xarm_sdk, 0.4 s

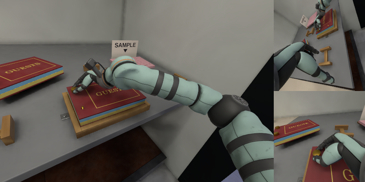R 681 8 69, 2 76 -64, 100 -4 -1, 6, tips 11 27 103, 14 55 106, 6 37 54. L 449 272 173, 0 0 -100, -77 64 0, 53, tips 13 6 105, 13 -85 105, 5 -36 63. Base. Head -22 12. Camera 293 -34 319, 75 -36 -55, -34 -93 15
right.set_servo_cartesian([680.9, 8.0, 68.5, -179.0, -49.9, 87.0])
right.set_gripper_position(64)
right.move_thumb(10.6, 27.3, 102.8)
right.move_index(13.8, 55.0, 106.2)
right.move_middle(5.8, 36.9, 53.9)
left.set_servo_cartesian([449.1, 272.4, 173.2, -180.0, 0.1, -129.8])
left.set_gripper_position(564)
left.move_thumb(12.8, 5.5, 104.7)
left.move_index(12.9, -84.7, 105.3)
left.move_middle(5.3, -36.5, 62.6)
base.move(0.0, 0.0, 0.0)
head.move(-21.9, 12.1)

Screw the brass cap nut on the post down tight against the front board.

right.set_servo_cartesian([680.9, 8.1, 67.6, -180.0, -50.0, 76.1])
right.set_gripper_position(0)
right.move_thumb(18.9, 61.0, 85.4)
right.move_index(21.7, 15.2, 80.9)
right.move_middle(5.8, 37.9, 52.2)
left.set_servo_cartesian([449.1, 272.8, 173.2, -180.0, 0.1, -129.7])
left.set_gripper_position(565)
left.move_thumb(12.7, 5.6, 105.2)
left.move_index(13.2, -84.5, 104.9)
left.move_middle(5.4, -36.5, 62.3)
base.move(-0.1, 0.0, 0.0)
